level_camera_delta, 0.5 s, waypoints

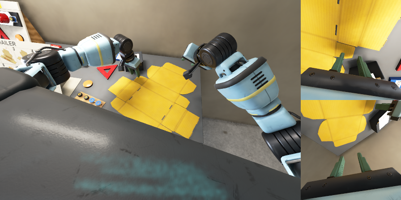R 172 360 453, -7 71 70, -89 -36 27, 40. L -92 533 551, 17 98 9, -82 9 56, 40. Base. Head 21 56. Camera 586, 0 83 56, 100 0 0

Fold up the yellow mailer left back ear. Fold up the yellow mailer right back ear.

R523606411440517499500 L500500500 B500500500
